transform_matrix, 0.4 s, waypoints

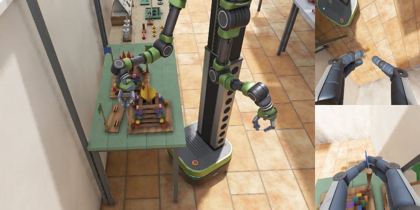R 623 20 1103, 53 66 -53, 80 -59 7, 0, tips 0 -7 144, 12 6 146, -12 6 146. L 98 560 1084, 0 0 -100, -46 89 0, 20, tips 0 19 145, 12 -17 146, -12 -18 147. Base. Camera 1014 1087 2203, -35 -62 -71, -85 52 -4
right matrix: 0.270 0.804 0.529 0.623 0.462 -0.591 0.662 0.020 0.845 0.066 -0.531 1.103; gripper: 0.000; thumb: 0.000 -0.007 0.144; index: 0.012 0.006 0.146; middle: -0.012 0.006 0.146
left matrix: -0.890 -0.456 0.005 0.098 -0.456 0.890 0.002 0.560 -0.005 0.000 -1.000 1.084; gripper: 0.020; thumb: 0.000 0.019 0.145; index: 0.012 -0.017 0.146; middle: -0.012 -0.018 0.147
base: 0.000 0.000 0.000

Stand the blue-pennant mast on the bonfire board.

right matrix: 0.271 0.804 0.529 0.623 0.462 -0.590 0.661 0.020 0.844 0.065 -0.532 1.095; thumb: 0.000 0.004 0.139; index: 0.012 -0.007 0.140; middle: -0.012 -0.007 0.140
left matrix: -0.890 -0.456 0.004 0.098 -0.456 0.890 0.002 0.560 -0.005 0.000 -1.000 1.084; index: 0.012 -0.018 0.146
